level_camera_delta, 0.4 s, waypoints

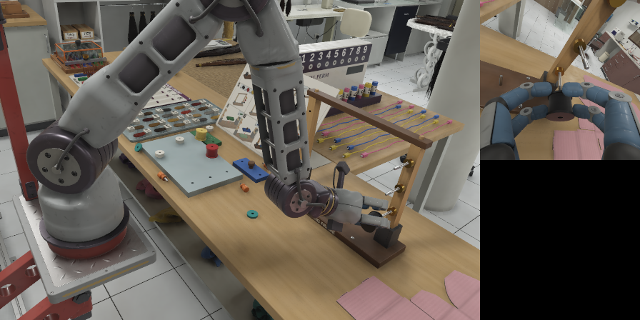R 341 518 679, 85 42 33, 51 -50 -69, 12, tips 19 -17 128, 18 11 126, -18 25 130, -18 -25 130. Base. Camera 648, 4 51 86, 100 -8 0

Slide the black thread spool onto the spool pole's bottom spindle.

R513499510500500500501i500500500m500490496r500510496 B500500500
